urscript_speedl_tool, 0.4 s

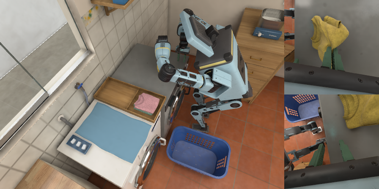R 238 1085 1102, -7 96 -26, -92 4 40, 40. L 74 1041 1069, 0 100 0, -91 0 41, 4. Base. Camera 2023, -8 82 57, 100 10 0

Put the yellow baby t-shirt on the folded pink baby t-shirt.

speedl(in_tool([0.000, 0.000, 0.000, 0.00, 0.00, 0.00]), a=5) # right
rq_move(162) # right
speedl(in_tool([0.014, -0.008, -0.073, 0.00, 0.00, -0.11]), a=5) # left
rq_move(255) # left
set_base([0.000, 0.000, 0.000])
